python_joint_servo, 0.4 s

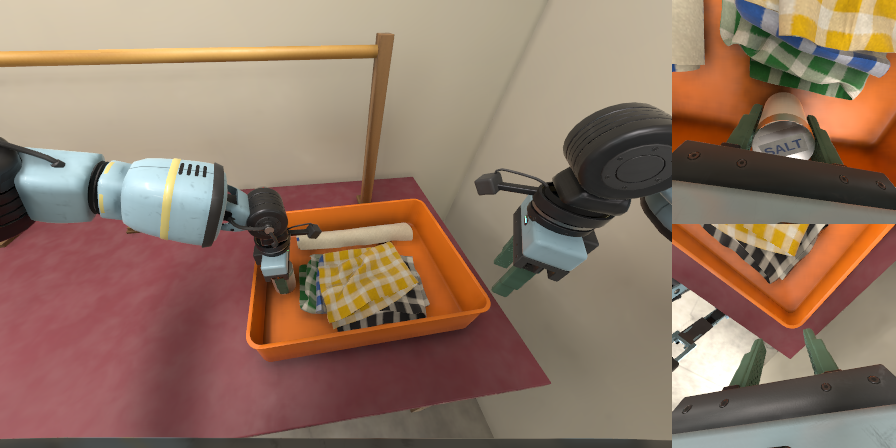R joints 126 63 -86 127 102 -97 5, 392 -267 1009, 0 1 -100, 87 -49 -1, 50. L joints 129 25 -123 101 -82 62 167, 489 126 841, -1 0 -100, -99 -13 1, 55. Torso joints 409. Base. Head 0 45. Camera 194 0 1317, 71 0 -70, 0 -100 0
right.servo_j([2.203, 1.092, -1.505, 2.218, 1.774, -1.685, 0.087])
right.gripper.move(0.050)
left.servo_j([2.251, 0.441, -2.141, 1.755, -1.437, 1.078, 2.922])
left.gripper.move(0.055)
torso.move(0.409)
base.move(0.000, 0.000, 0.000)
head.move(0.001, 0.782)

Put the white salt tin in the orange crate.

left.servo_j([2.250, 0.447, -2.139, 1.757, -1.436, 1.073, 2.918])
left.gripper.move(0.066)
